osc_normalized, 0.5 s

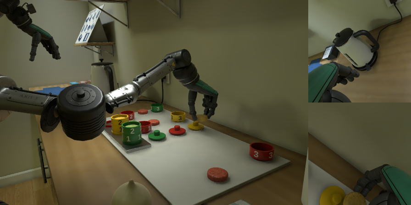R 583 -597 64, -1 -1 -100, 86 -50 0, 37, tips 15 20 124, 24 72 125, 6 72 125, -10 41 60, -22 41 54. L 452 20 272, 0 0 -100, -100 0 0, 96, tips 15 12 123, 21 -106 124, 4 -106 125, -13 -107 122, -28 -104 102. Base. Camera -148 -856 305, 83 51 -24, 51 -86 -4

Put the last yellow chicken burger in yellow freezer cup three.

[0.314, 0.545, 0.004, 0.000, -0.004, 0.200, 0.55, 0.000, 0.000, 0.000, 0.000, 0.000, 0.000, 0.000, 0.000, 0.000, 0.000, 0.000, 0.000, 0.000, 0.000, 0.000, 0.000, 0.000, 0.000, 0.000, 0.000, 0.000, -1.00, 0.000, 0.000, 0.000, 0.000, 0.000, 0.000, 0.000, 0.000, 0.000, 0.000, 0.000, 0.000, 0.000, 0.000, 0.000, 0.000, 0.000, 0.000]
